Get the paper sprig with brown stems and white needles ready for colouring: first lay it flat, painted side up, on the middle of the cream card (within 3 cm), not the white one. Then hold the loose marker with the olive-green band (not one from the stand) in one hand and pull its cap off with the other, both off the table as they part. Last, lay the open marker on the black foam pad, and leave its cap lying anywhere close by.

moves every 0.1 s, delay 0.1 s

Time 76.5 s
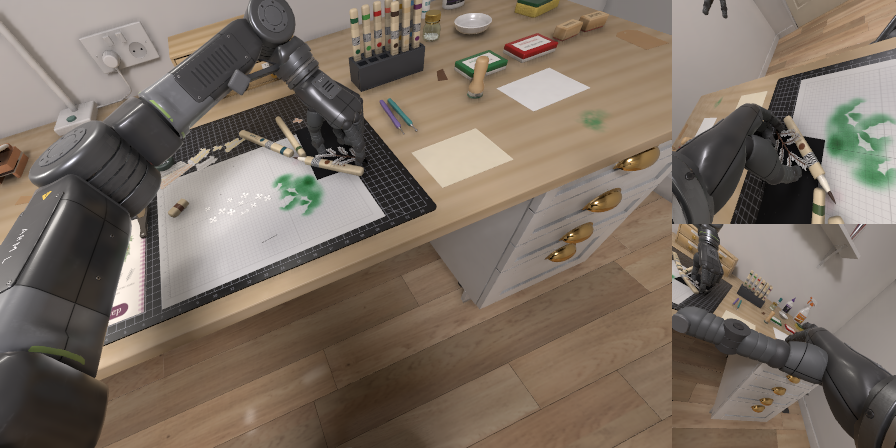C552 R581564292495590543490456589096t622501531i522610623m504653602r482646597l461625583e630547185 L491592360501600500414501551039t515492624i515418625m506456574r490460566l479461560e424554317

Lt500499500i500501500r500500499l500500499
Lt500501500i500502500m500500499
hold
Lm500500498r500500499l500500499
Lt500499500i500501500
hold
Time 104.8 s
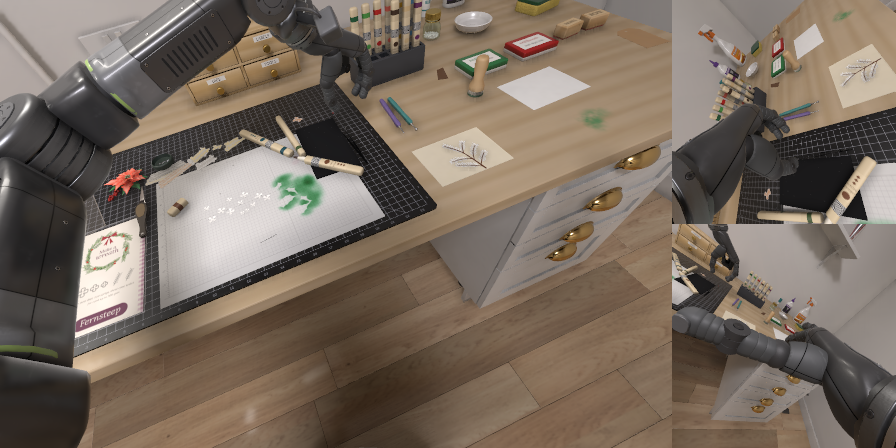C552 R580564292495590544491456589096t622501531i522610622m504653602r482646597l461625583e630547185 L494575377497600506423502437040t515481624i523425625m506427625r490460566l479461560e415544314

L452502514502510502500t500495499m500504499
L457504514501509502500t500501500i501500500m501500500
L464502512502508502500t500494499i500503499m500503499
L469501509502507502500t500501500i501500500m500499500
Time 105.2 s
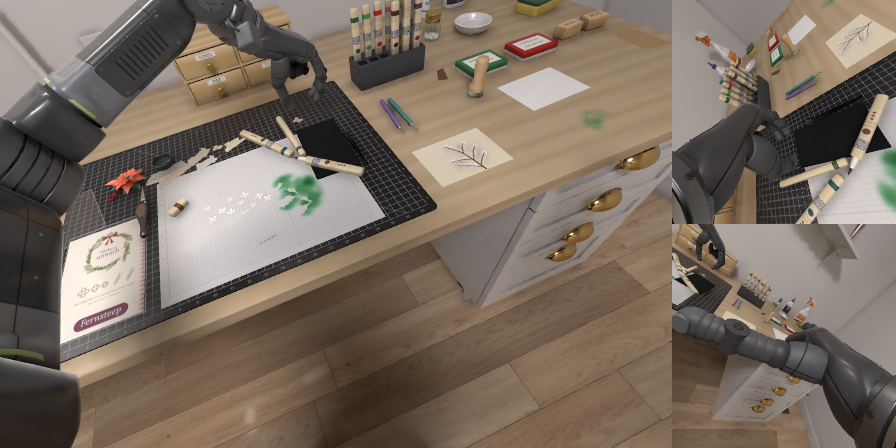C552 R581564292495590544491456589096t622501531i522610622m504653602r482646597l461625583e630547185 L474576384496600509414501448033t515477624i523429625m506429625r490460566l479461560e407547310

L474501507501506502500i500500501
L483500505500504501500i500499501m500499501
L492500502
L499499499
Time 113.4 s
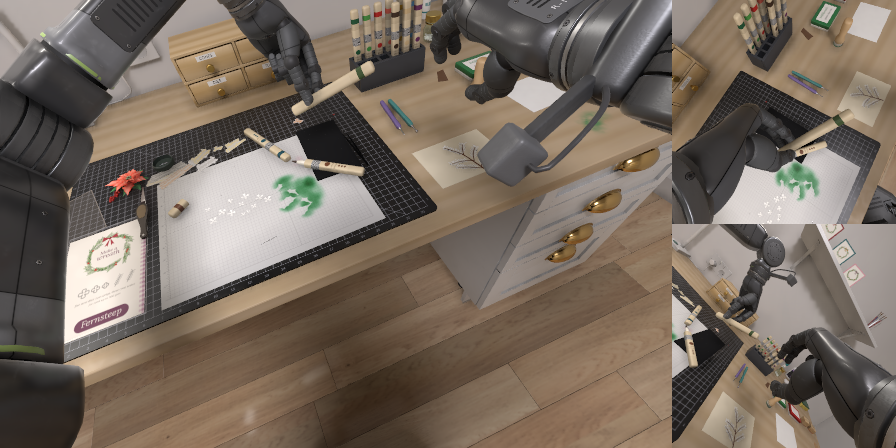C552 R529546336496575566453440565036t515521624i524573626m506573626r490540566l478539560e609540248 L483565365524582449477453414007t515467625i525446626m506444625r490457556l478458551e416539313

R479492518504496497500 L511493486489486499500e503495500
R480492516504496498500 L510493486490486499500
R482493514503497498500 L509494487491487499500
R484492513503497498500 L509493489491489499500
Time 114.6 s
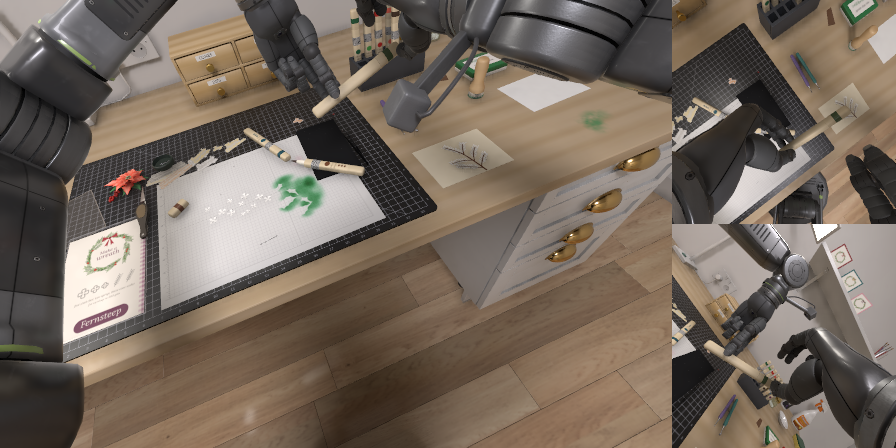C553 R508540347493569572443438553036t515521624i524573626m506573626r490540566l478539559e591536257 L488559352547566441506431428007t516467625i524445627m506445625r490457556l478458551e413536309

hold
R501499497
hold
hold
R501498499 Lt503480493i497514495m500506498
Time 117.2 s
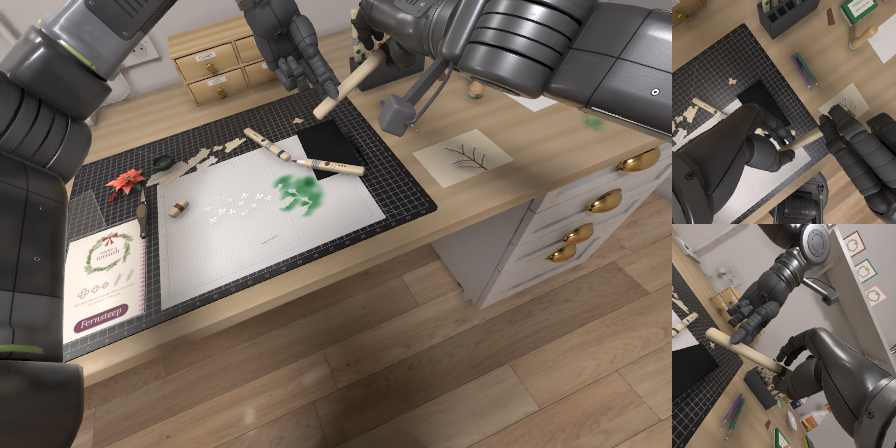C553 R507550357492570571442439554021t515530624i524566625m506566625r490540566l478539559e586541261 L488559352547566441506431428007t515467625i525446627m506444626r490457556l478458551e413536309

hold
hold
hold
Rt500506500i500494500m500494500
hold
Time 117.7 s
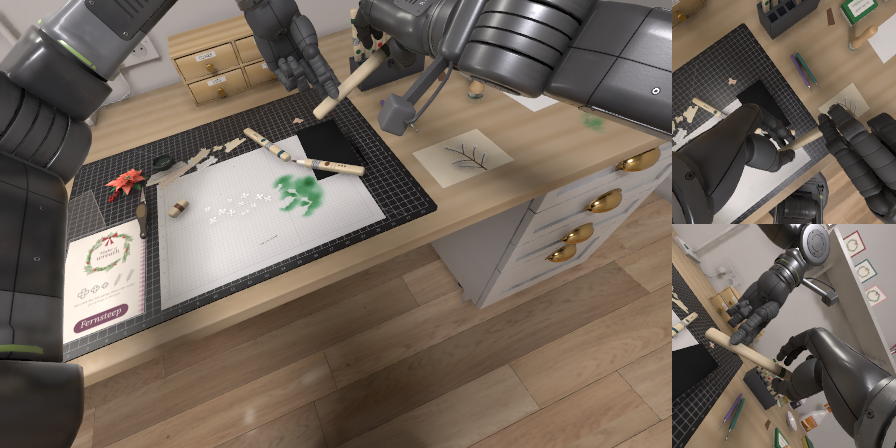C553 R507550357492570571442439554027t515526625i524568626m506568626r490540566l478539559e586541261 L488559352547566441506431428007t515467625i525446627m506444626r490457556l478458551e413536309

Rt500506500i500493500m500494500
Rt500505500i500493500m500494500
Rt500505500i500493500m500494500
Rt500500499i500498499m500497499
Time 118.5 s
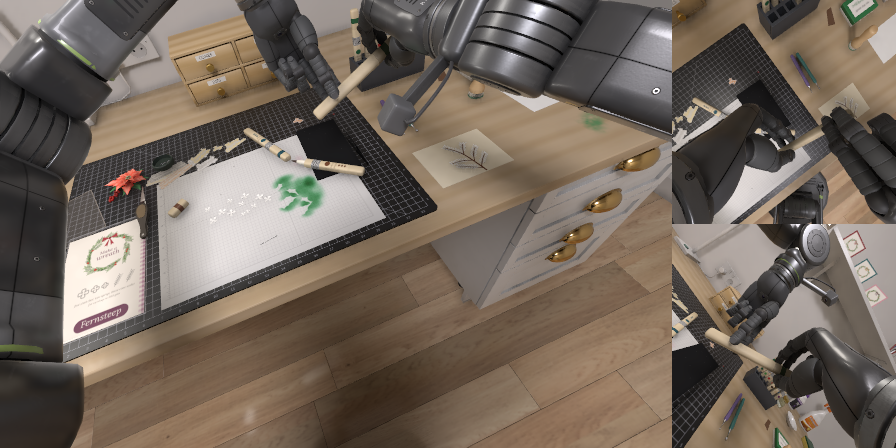C553 R507550357492570571442439554011t515533624i524559626m506560625r490540565l479540558e586541261 L488559352547566441506431428007t515467625i525446627m506444625r490457556l478458551e413536309

Ri498489496m499491496r500500497
Rr500500497l500500498
Rr500500497l500500498
hold
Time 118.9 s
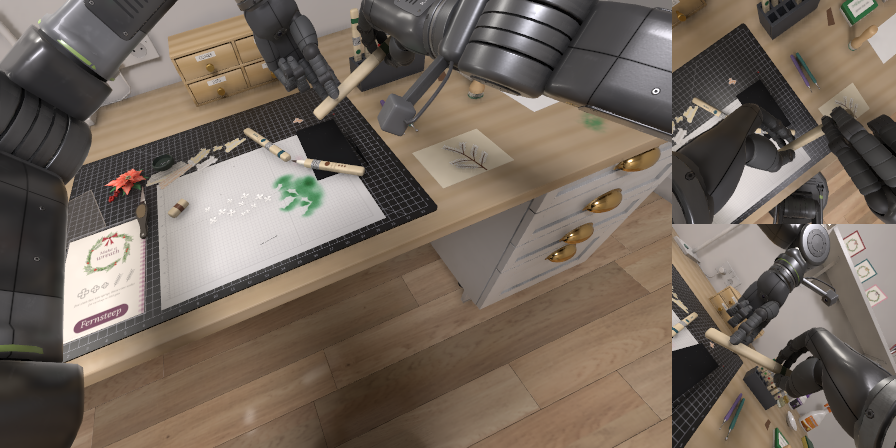C553 R507550357492570571442439554011t515533624i523559626m506559625r490540561l479540555e586541261 L488559352547566441506431428007t515467625i525446627m506444625r490457556l478458551e413536309

Rr500501497l500501498
L500499498
R501498499
R502497500r500501498l500501498 L499499498
R503497500 L499499498
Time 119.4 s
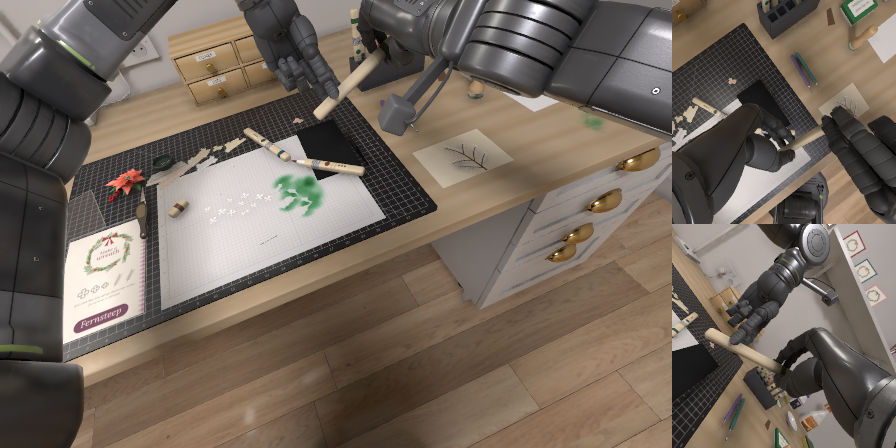C553 R507550357492570571442439554011t515533624i523559626m506559625r490541558l478541553e586541261 L488559352547566441506431428007t515467625i525446627m506444625r490457556l478458551e413536309

R504497500 L498500498
R506496500t502520493r499501499 L497501497
R507495501 L497501497
R509494502 L496502497
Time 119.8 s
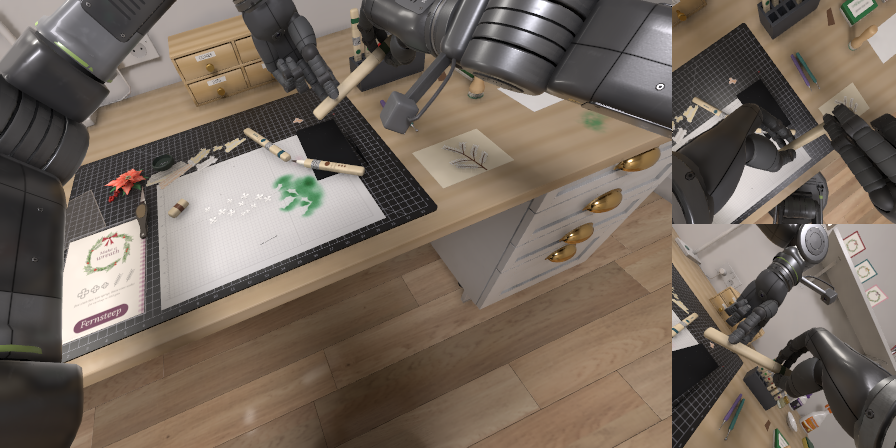C553 R507549358492570571442439554011t516533624i523559626m506559625r490542556l478542551e586541260 L488559351547566441505431428007t517467625i526446627m506444625r490457556l478458551e412536309

R511493503 L495503496
R510494503 L494503496t499485494
R506495501 L496501496t499492497i497507497m500501500
R507495501 L496501497t499497499i498505498m500498501
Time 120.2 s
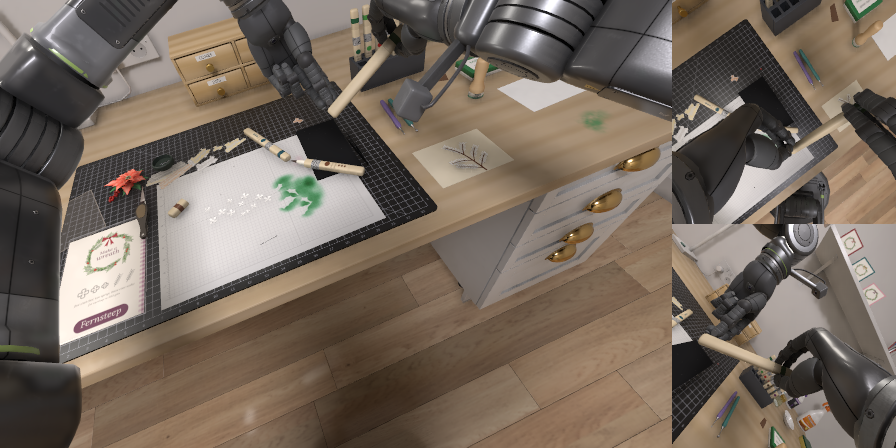C553 R511548359492570571442439554011t514533624i523558625m506560626r490543556l478542551e587539260 L485561350547566441506431428000t517457622i524450625m506451622r490457556l478458551e410537308

R506495501 L497500497
R504497500 Lt500496499m500499500
Lt500493498i498506498m500501500
Lt500491497i498507497m500502499
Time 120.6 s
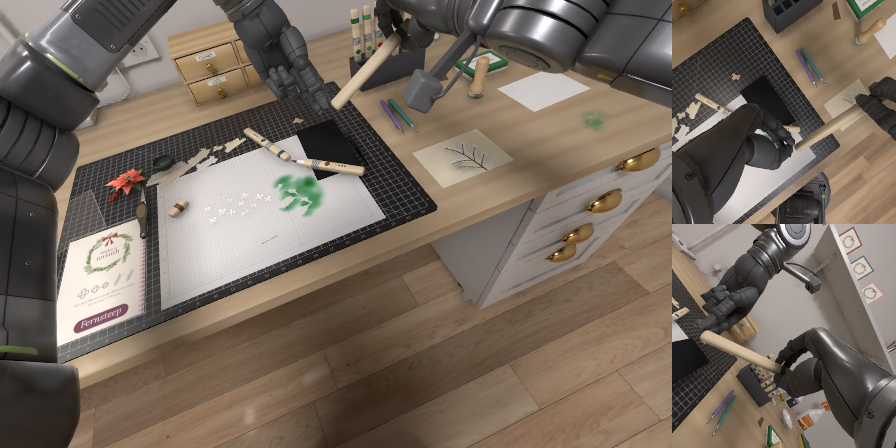C553 R513546360492570571442439554011t514533624i523559625m506560625r490543556l478542551e587538259 L484561350547566441506431428000t516458623i524450625m506449623r490457556l478458551e408538308

Lt501489496i498508497m500503499
Lt501489495m500504498
L500498498500500499500t501490496i498507497m500503499
L500498497501498497500t500499499i499500499m500496501r500502502l501501503
L499498496502497495500t499512501i502486501m501486502r500501504
L498498496502497494500t499518502i501484501m501482502r500502509l500501505
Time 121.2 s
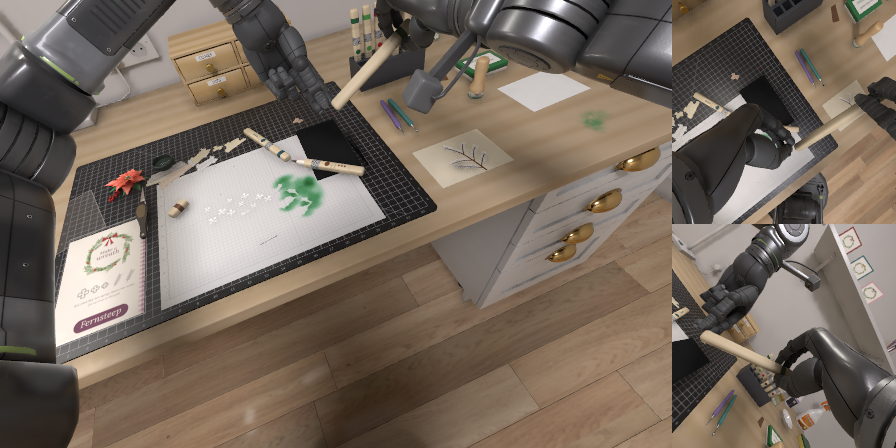C553 R513547360492570571442439554011t514533624i523559625m506560625r490543556l478542551e587538259 L484561350550565442505432427000t516457622i524448625m506449623r490458557l479459552e407538307

L498498496502497493500t499517502i500484500m500485502l500501504
L498498496502496493500m500492501r500501505
L500497497501497494500r500500502l500500502
Ri499490497m500490495 L507495500500498496500l500500502
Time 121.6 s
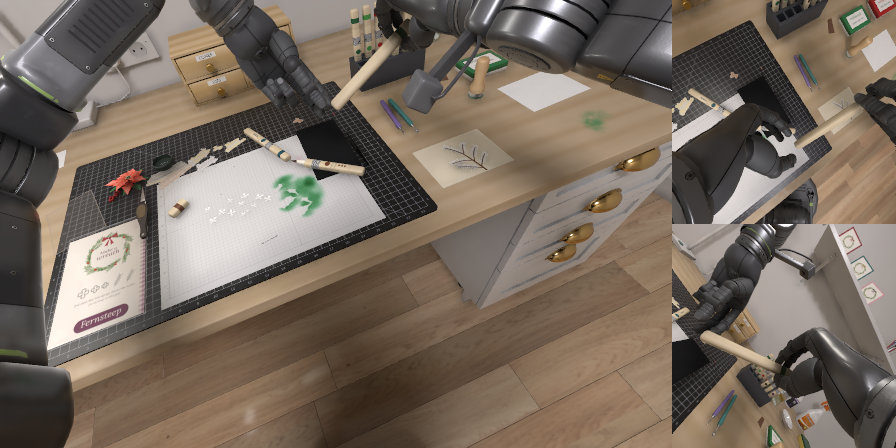C553 R513547360492570571442439554011t514533624i523559625m506560625r490543556l478542551e588538259 L484560349559561447502433426029t515475624i524431625m506431625r490459565l478460557e401541304

L514493504r500500501
L520490506
L522489507l501500501
L522490507
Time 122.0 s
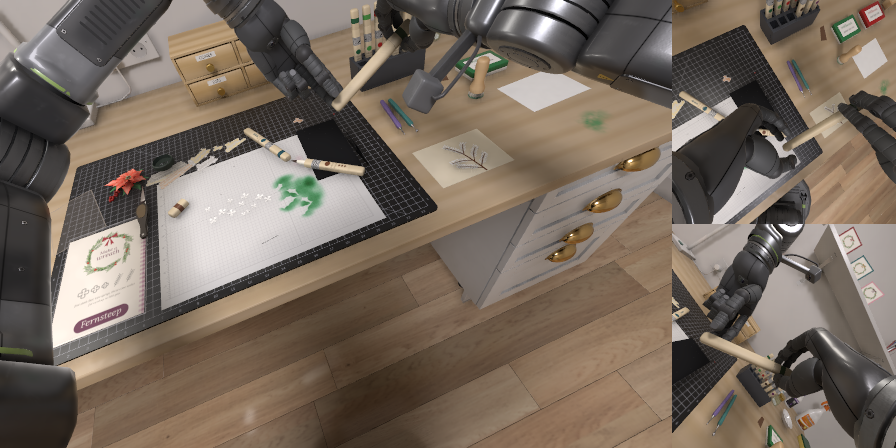C553 R513547360492570571442439554011t515533624i524558626m506560625r490543556l478542551e588538259 L490558351561560447501433426030t515476624i524431625m506431626r490459566l478460558e405540306

L520491505
L517493503501500500500l500501501
L512495502
hold
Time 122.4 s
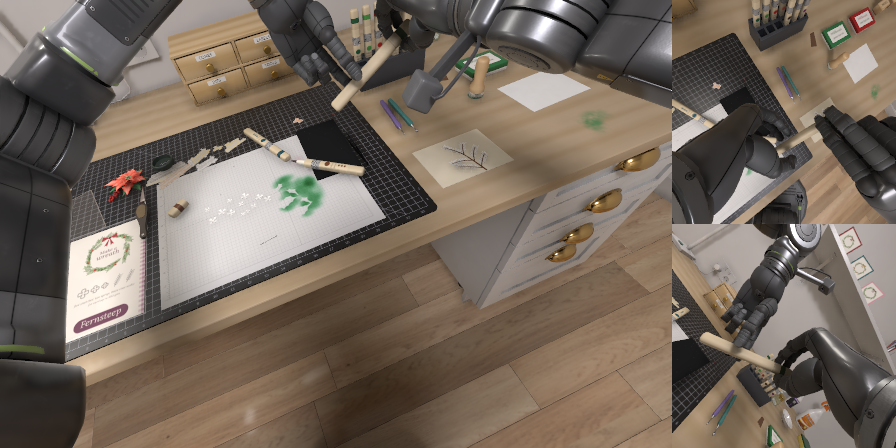C553 R513547360492570571442439554011t515533624i524558626m506560625r490543556l478542551e587538259 L497555353560560447501433426030t515476624i524431625m506431626r490460566l479461559e412538310

L502498499
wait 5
L501499498
hold
hold
Lt500499500i500501500m500502500
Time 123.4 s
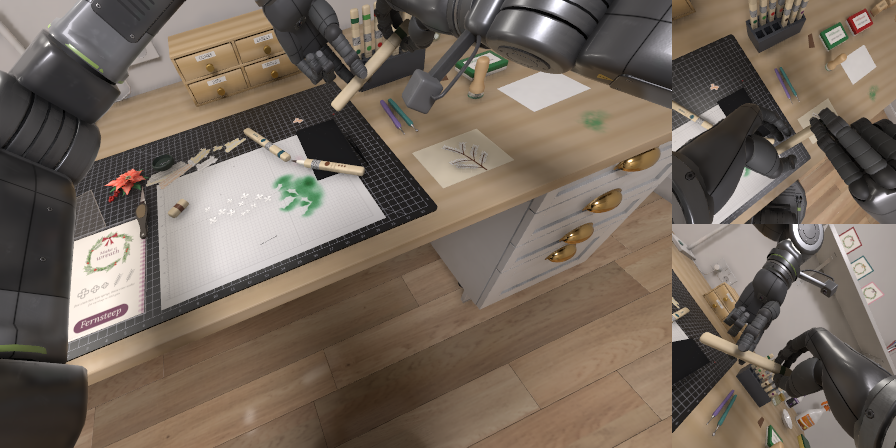C553 R513547360492570571442439554011t515533624i524558626m506560625r490543556l478542551e587538259 L498555354561560448501433425030t515476624i524431625m506431626r490460566l478461560e414538310

Lt500495500i500505500m500506500
hold
Lt500495500i500505500m500506500
Lt500496500i500505500m500506500
Lt500496500i500505500m500506500
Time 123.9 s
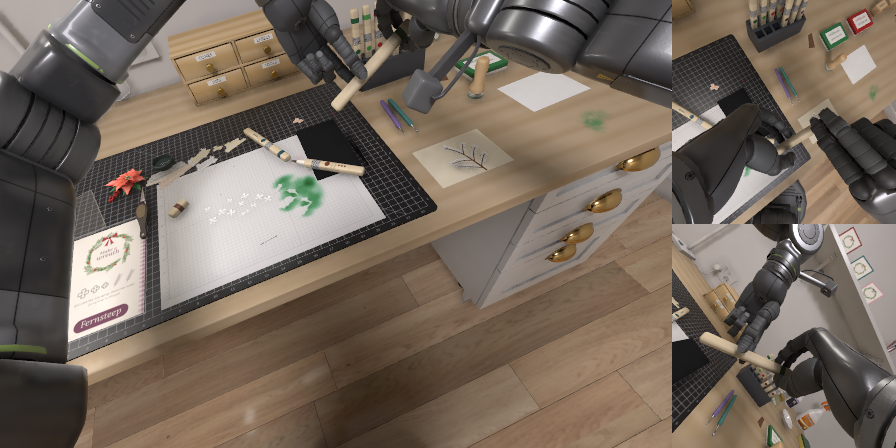C553 R513547360492570571442439554011t515533624i524558626m506560625r490543556l478542551e587538259 L498555354561560448501433425020t515471624i524436625m506437626r490460566l478461560e414538310

Lt500496500i500506500m500506500
Lt500496500i500506500m500506500
Lt500501500i500506500m500501499
Lt500497499i499502499m500503498
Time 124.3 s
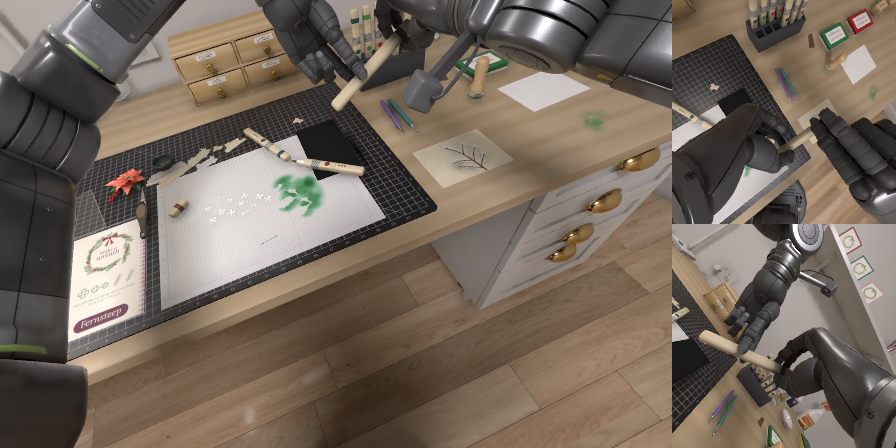C553 R513547360492570571442439554011t515533624i524558626m506560625r490543556l478542551e587538259 L498555354561560448501433425010t515468625i524442626m506443627r490460566l478461560e414538310

Lt502482494i498507497m499509496r500500498l500500498
Lt503469487i497513494m499514493r500500497l501500497
Lt505463482i496517492m499517490
Lt504465483r500500497l501499497
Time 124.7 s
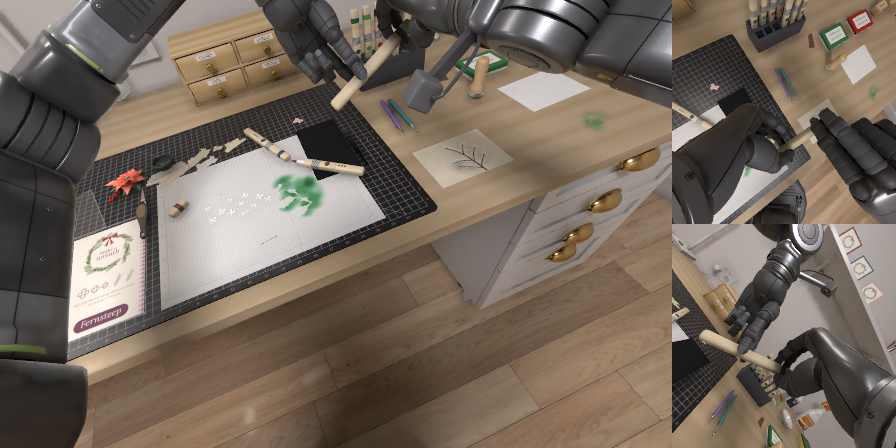C553 R513546360492570571442439554011t515533624i524558626m506560625r490543556l478542551e587538259 L498555354561560448501433425007t515466624i524444625m506444625r490460564l479461558e414538310

Lm499518490r500500497
Lt506465483m503517491l501499498
Li500517492r500500497l500500498
Rt502521493i498490496
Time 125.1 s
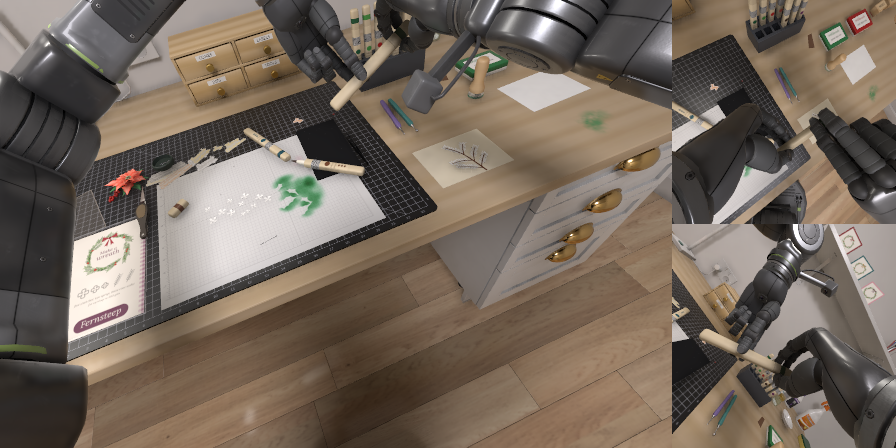C553 R513547360492570571442439554011t515533624i524558626m507560625r490543556l478542551e587538259 L498555354561560448501434425007t514465624i521444625m505444625r490460561l479460555e414538310

Rt504531486i497484493m499485492 Lr500500497l500500498
Rt504535483i496482492m499483491
R501499499t504536483m498482491
R502498499 L500498498t503465483i494515493r500499498l500499499
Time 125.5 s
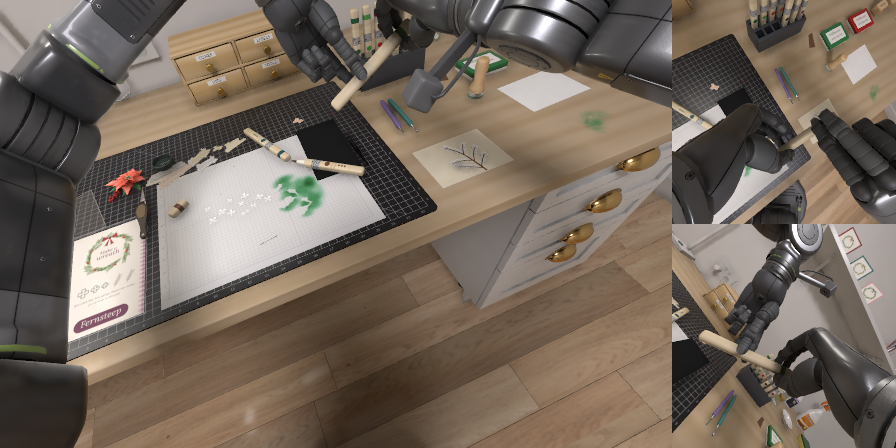C553 R513546360492570571442439554010t515534624i524558625m508560625r490543556l478542551e587538259 L498555354560560447501433425007t515466624i526445625m504445625r490460558l479460553e414538310

R503498500t505535483 L499499498
R504497500m503484492 L498500497
R505496501 L498501497i496517493r499499499l500499499
R506495502 L497502497
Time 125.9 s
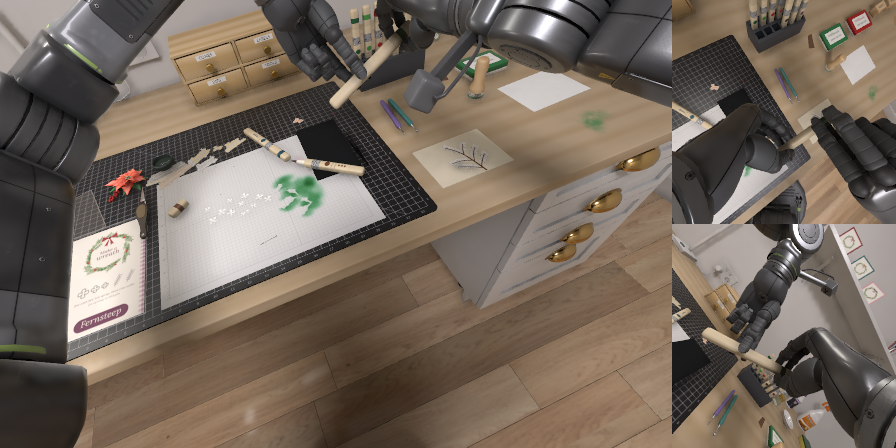C553 R513547360492571570442439554010t515533624i522558625m504559625r490543556l478542551e588538259 L498555353561560448501434425007t515466624i523444625m504445625r490459557l478459552e414538310

R507494502 L497502497
R508493502 L496503497i499518492r500498499
R510493503 L495504496
R506496502 L496502496
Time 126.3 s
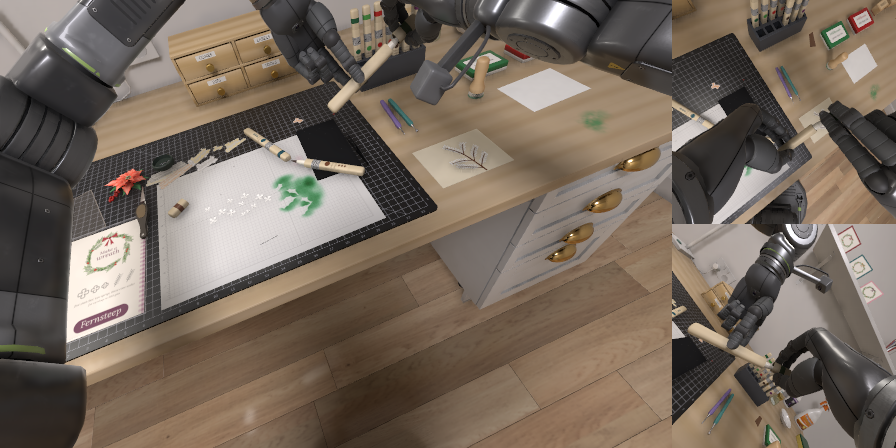C553 R515545361492570571442439554010t516534624i522558625m507559625r490543556l478542551e588537259 L497556353561560448501433425007t515466624i522444625m504445625r490457556l478458551e413538310

R505495502 L496501496
R506494502t502535483e499491499 L496500496
R506495501e499491499 L497500497t502465483i497517492
Re499496500
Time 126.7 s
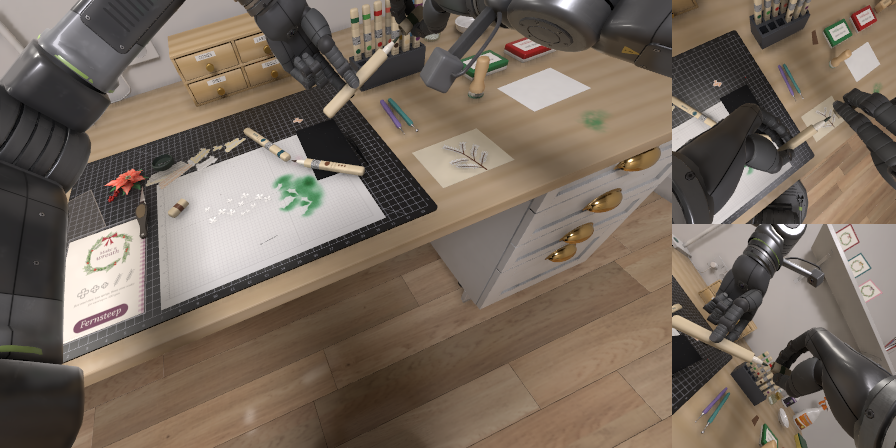C553 R517544363492570571442439554010t515534624i522558625m507559625r490543556l478542551e588534258 L495557352561560448501433425007t515466624i523444625m504445625r490457555l478458551e410539309

hold
hold
R502503498499501500500t503533485i498483493 L499500501502503501500t501468485m501515492
R504507496497501501500t502529487i499485494m499486493 L498502502505506502500t500471487i501515493m501514493
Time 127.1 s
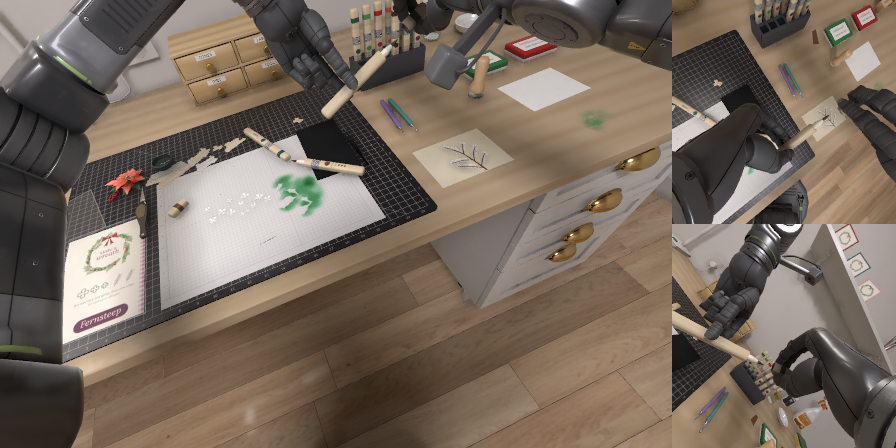C553 R518543363492570571442439554010t515534624i522558625m507559625r490543556l478542551e588533258 L495557352560560447501434425007t514465624i520444625m504445625r490457555l478458551e410539309

R507511496495502501500t501527489i499487495m499488495 L497504504508509502500t500474489i501514494m501512494
R508512496494502501500t501525490i498488496 L497505506509511502500t499476490i501512495e503499501
R507513495493503501500t501524491i498489496m499488495 L495506508510513502500t499477491i499510496m501512494
R505515494491504501500t502523491i498490496 L495506508512514503500t499478492
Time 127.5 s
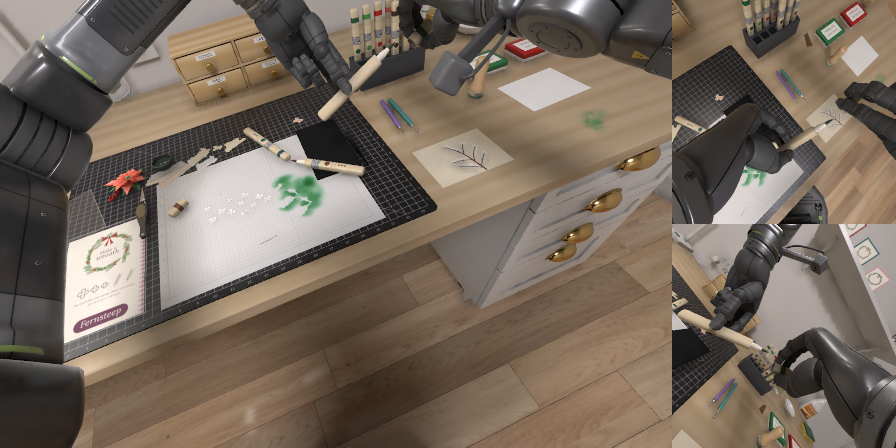C553 R520549361493575566445443560010t514534624i524558626m507560626r490543556l478542551e589534257 L493559354551567447492442419007t513466624i523444625m504444626r490457555l478458551e411539309

R501516494490504502500t501522492m499488495 L495507507512514503500t500479492i498509497m501511495
R498516495490504502500 L495507507512514503500i499508497
R495516495490504501500t502521493 L494507507512514503500
R492515495490504501500i498491497m499489495 L494507507512515502500
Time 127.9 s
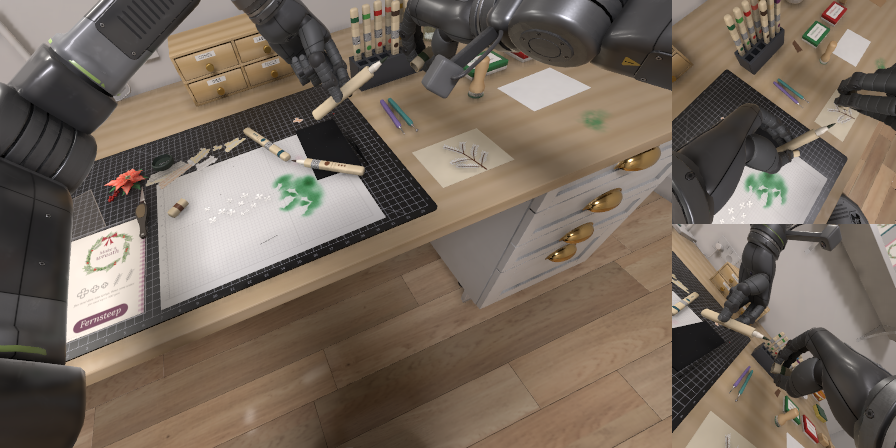C553 R520556359495584555450451571011t514533624i524558625m507560626r490543556l478542551e589534257 L490563358537578450477456413007t513466624i524445625m507443626r490457555l478458551e411540309

R491514495490504502500 L494506507512515502500t500480493
R492515495490504502500 L495507507512514503500
R492516495490504502500 L495507507512514503500t501480493i498507498
R492515495490504501500 L495507506512514503500
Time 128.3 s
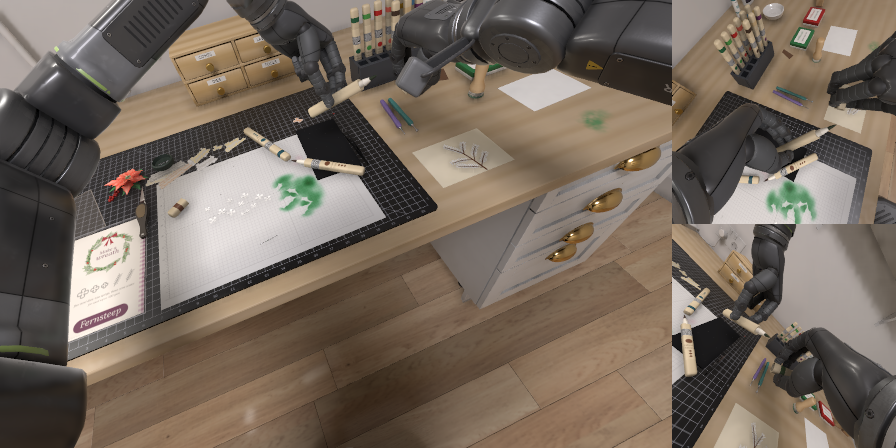C553 R517563357496591542455461580011t514533625i524558626m506560626r490543556l478542551e585533260 L487567362524587458460469414007t513466624i524445625m507443626r490457555l478458551e411541309

R491515495490504501500 L494507506512514503500
R492515495490504502500 L494507506512514503500
R492515495490504502500 L494507507512514502500e497502499
R493515496491504502500 L495507507512515502500
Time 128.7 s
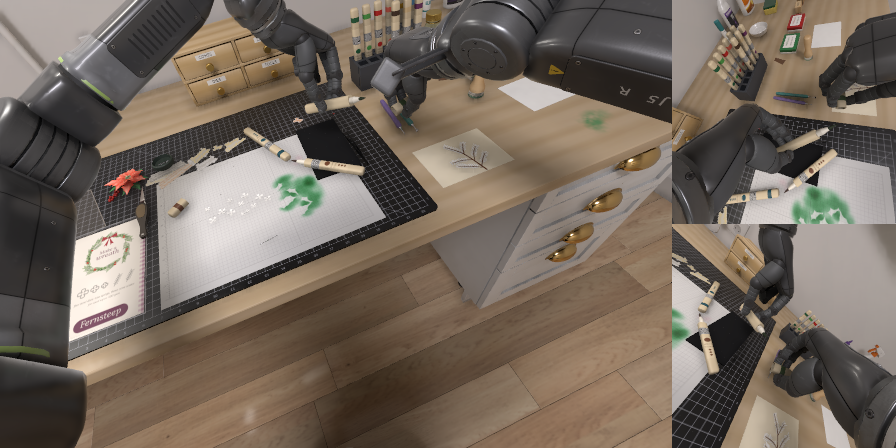C553 R513570355496596529461472588011t514533625i524558626m506560626r490543556l478542551e580534262 L484571366513594469443481420008t513466624i524445625m507443626r490457555l478458551e410543309

R492516496492504501500 L494507506512515503500
R493518497492503501500 L494508506512514503500
R493519497494502501500 L494507506512514503500t502480493
R495520498497502501500 L494507506512514502500
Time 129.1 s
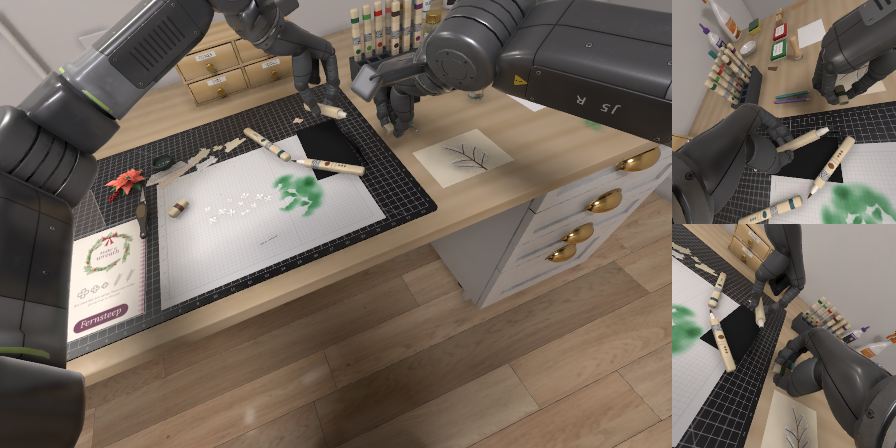C553 R510578354495598517466483592011t514533625i524558626m506560626r490543556l478542551e576536265 L481575370504599484428492431008t513466624i524445625m507443626r490457555l478458551e408545308

R496519498 L495508505511513502500
R497517499 L495509505510512502500
R497514500500500500500 L495516504508510502500
R497513500 L496522502506508502500t503480493
